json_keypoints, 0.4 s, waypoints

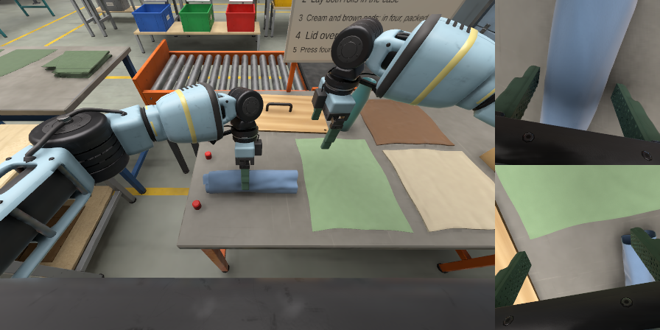R 577 -205 141, -1 0 -100, -100 1 1, 110. L 486 6 38, -37 -1 -93, 93 0 -37, 79. Base. Head 0 53. Camera 197 0 478, 60 0 -80, 0 -100 0
{"right": {"points": [577.6, -204.4, 260.9, 641.7, -205.7, 140.5, 511.9, -204.2, 141.3]}, "left": {"points": [529.8, 7.3, 149.7, 532.0, 6.2, 19.9, 439.5, 6.1, 56.4]}, "base": [0.0, 0.0, 0.000], "head": [0.001, 0.925]}

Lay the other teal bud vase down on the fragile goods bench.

{"right": {"points": [577.5, -204.4, 261.1, 641.7, -205.7, 140.7, 511.9, -204.2, 141.5]}, "left": {"points": [529.8, 6.5, 167.7, 538.9, 5.5, 37.6, 442.5, 5.4, 70.9]}}
